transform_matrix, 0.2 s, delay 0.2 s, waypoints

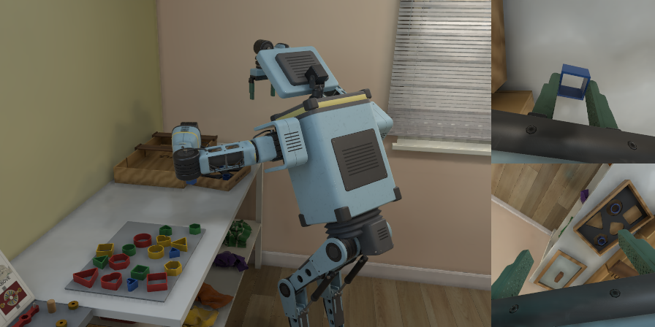R 432 20 411, 0 0 -100, 0 100 0, 110. L 445 397 99, -1 0 -100, -49 87 0, 33. Base. Camera -1164 1330 841, 75 -57 -35, -60 -80 1
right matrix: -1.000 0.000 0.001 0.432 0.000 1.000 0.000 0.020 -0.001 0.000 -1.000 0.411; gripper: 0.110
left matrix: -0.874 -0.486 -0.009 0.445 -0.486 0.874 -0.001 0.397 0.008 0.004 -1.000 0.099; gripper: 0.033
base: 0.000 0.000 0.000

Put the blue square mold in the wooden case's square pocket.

right matrix: -1.000 0.000 0.000 0.431 0.000 1.000 0.000 0.021 0.000 0.000 -1.000 0.411
left matrix: -0.890 -0.455 -0.004 0.506 -0.455 0.890 -0.001 0.313 0.004 0.001 -1.000 0.099; gripper: 0.029
base: 0.000 0.000 -0.001
